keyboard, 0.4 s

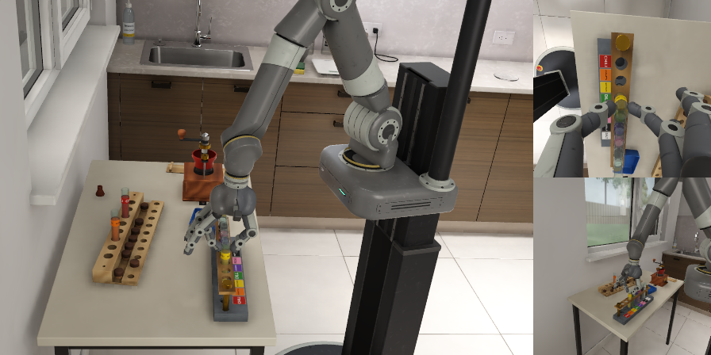R -21 910 1396, -7 100 -1, -99 -7 -9, 17, tips 0 -22 175, 30 95 176, 0 18 177, -30 95 176. Base. Camera 1059, 4 45 89, 100 -9 0

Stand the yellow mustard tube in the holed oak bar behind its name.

> f9 w1 x15
